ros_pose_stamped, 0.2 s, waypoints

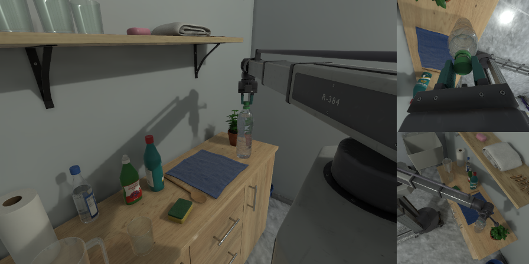R 573 -600 336, 0 0 -100, -88 -48 0, 35. Base. Camera 109 359 608, 59 -70 -39, -77 -63 -4
pose: {position: {x: 0.5729, y: -0.6005, z: 0.3361}, orientation: {x: -0.861, y: 0.508, z: -0.001, w: 0.001}}
gripper: {position: 0.0348}
base: {forward: 0.0000, left: 0.0000, turn_left: 0.000}

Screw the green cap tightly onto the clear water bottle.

pose: {position: {x: 0.5738, y: -0.6009, z: 0.3301}, orientation: {x: -0.861, y: 0.508, z: -0.002, w: 0.001}}
gripper: {position: 0.0000}
base: {forward: -0.0001, left: 0.0000, turn_left: 0.000}
